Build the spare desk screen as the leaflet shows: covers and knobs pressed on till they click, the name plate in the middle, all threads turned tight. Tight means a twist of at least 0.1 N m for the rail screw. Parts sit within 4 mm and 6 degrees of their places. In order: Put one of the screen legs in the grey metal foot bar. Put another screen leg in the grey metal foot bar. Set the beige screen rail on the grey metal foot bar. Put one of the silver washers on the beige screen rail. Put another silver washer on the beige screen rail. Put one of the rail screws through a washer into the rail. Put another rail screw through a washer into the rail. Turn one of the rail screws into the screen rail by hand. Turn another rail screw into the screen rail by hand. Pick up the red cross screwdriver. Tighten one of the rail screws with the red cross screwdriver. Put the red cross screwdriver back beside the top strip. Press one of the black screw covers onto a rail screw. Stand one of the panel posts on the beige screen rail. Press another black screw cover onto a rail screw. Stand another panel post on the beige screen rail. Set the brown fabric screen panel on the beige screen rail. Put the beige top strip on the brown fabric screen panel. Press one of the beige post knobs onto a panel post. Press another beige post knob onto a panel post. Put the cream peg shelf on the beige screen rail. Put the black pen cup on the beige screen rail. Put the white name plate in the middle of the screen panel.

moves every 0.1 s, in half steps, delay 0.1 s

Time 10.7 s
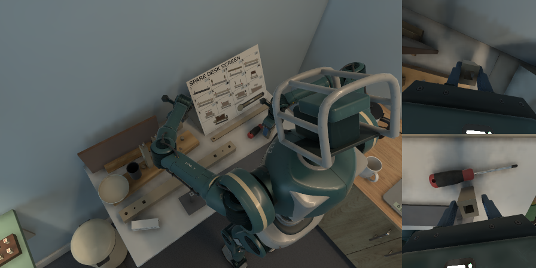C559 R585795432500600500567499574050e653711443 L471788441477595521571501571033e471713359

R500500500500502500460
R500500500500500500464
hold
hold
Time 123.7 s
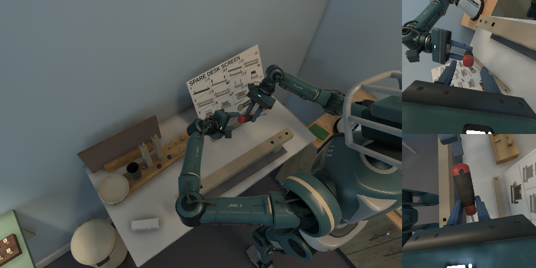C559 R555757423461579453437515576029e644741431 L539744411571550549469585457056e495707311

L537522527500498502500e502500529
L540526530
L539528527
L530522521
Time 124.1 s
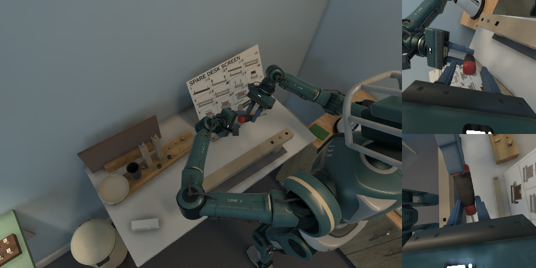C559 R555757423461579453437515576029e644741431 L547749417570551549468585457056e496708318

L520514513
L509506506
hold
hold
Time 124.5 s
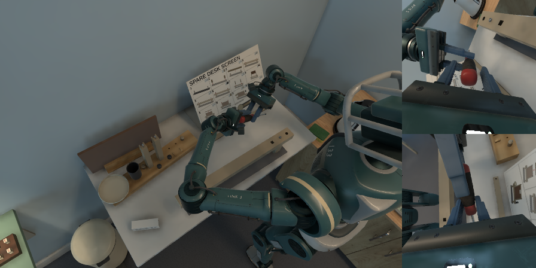C559 R555757423461579453437515576029e644741431 L550752419570551549468585457056e497709320

L500500500500500500460
L500500500500500500460
L500500500500500500460
L500500500500500500460
L500500500500500500463
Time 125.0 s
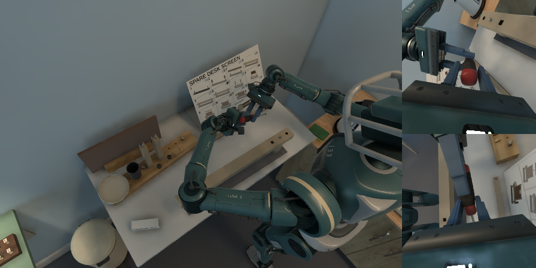C559 R555757423461579453437515576029e644741431 L550752419570551549468585457037e497709320

hold
hold
hold
R500500500500502500523
hold
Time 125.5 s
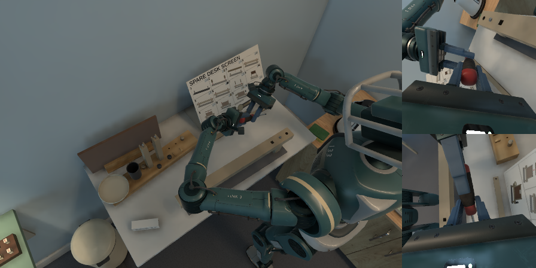C559 R555757423461579453437515576029e644741431 L550752419570551549468584457029e497709320

R500500500500500500500
hold
hold
hold
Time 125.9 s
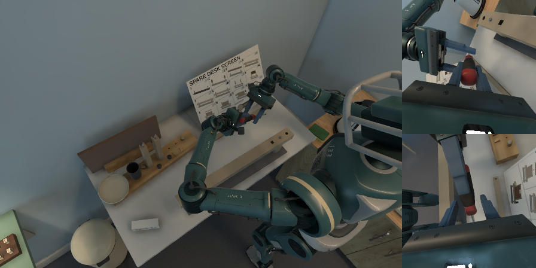C559 R555757423461579453438515577052e644741431 L550752419570552549468584457029e497709320

R502496502
R506488508
R513474515
R519460525
R521460525
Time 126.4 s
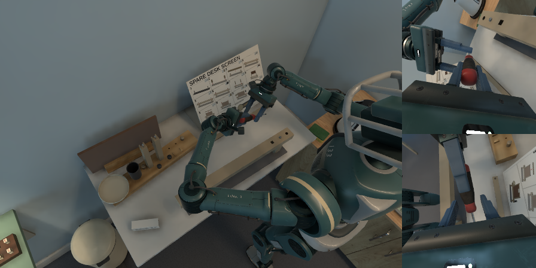C559 R556754424461579453438515577052e645740432 L550752419570551549468584457029e497709320

R516470518
R509482512
hold
hold
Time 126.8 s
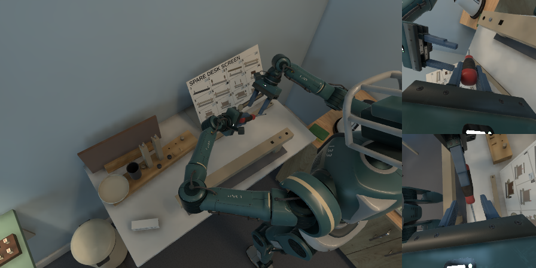C559 R560747429461579453438515577052e646737435 L550752419570552549468584457029e497709320

hold
hold
R509500506 L507494497495498503500
R523500515e514506501 L515486497490496508500
R543500528 L528476494484494517500
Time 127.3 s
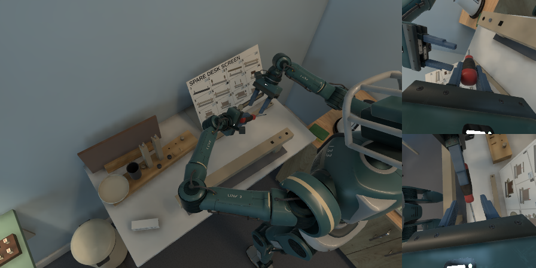C559 R562747430461579453438515577052e647737435 L551751419568555548467582453029e496706321

R561500540 L541466493478492524500
R572500551e568486524 L549458491473488527500
R580500555e575480523 L554458488469486530500
R582500555e576476519 L555460486468486532500
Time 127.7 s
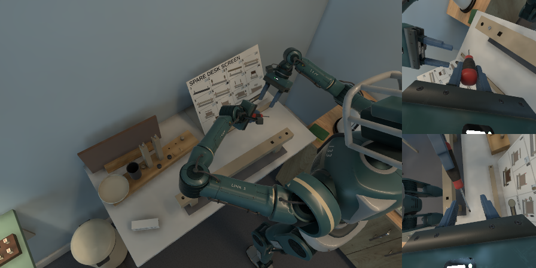C559 R577747440461579453438515577052e661735439 L561742417551576541456564436029e499686330

R578500553e572474516 L555460486469486530500
R574500552 L556462486469486530500
R568498546 L559466485468486532500
R548500533 L561472485469486530500
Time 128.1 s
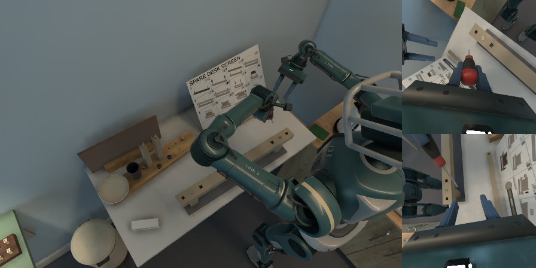C559 R593747451460579453438515577052e674731441 L573734414527593525452536420029e512665344

R530500521 L563478484469486530500
R514500509 L561488483471486528500
L559494485475488527500
L543498489481492518500
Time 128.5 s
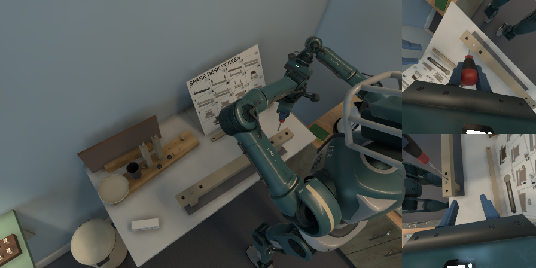C559 R597747454461579453438515577052e677730441 L585731411507599508455510411029e527656355

L526500492490496510500
L511500496495498503500
hold
hold
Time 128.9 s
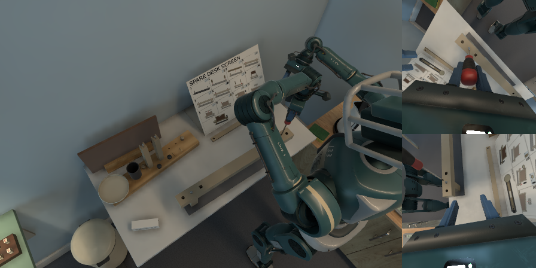C559 R597747454461579453438515577052e677730441 L590731410499600501458500409029e537653362

hold
L500508500
L500516500
L500518500502500502500
L500514500
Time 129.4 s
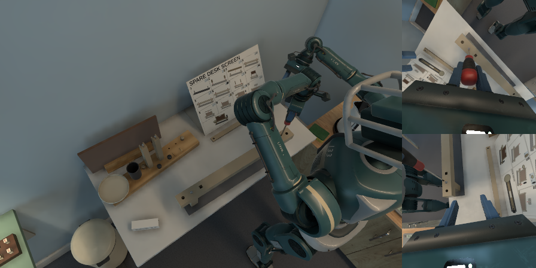C559 R597747454461579453438515577052e677730441 L590733410500600501458500409029e537654362

L500512500
L500510500
hold
hold
